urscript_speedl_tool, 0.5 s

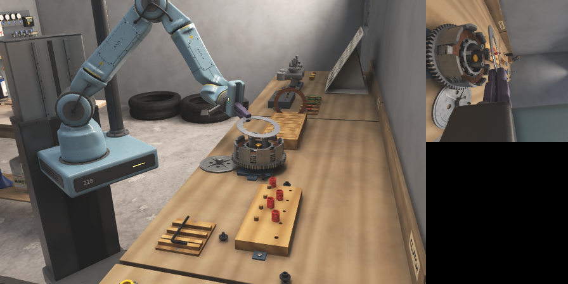R 78 328 1065, 43 20 -88, 10 -98 -18, 1. Base. Camera 460, -2 35 94, 100 5 0

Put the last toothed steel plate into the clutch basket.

speedl(in_tool([0.001, -0.059, 0.017, -0.01, 0.02, 0.00]), a=5)
rq_move(255)
set_base([0.000, 0.000, 0.000])
